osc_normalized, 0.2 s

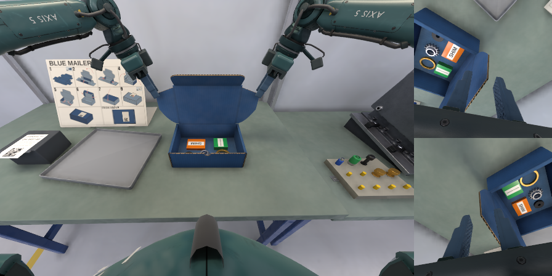R 570 -181 218, 14 29 -95, -94 34 -4, 33. L 566 176 218, 16 -30 -94, 93 35 4, 32. Base. Head 0 41. Camera 113 0 407, 75 0 -66, 0 -100 0

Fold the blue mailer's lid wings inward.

[0.030, 0.038, -0.117, 0.013, 0.002, 0.001, 0.69, 0.022, -0.039, -0.119, -0.003, -0.013, 0.000, 0.68, 0.000, 0.000, 0.000, 0.000, 0.000]
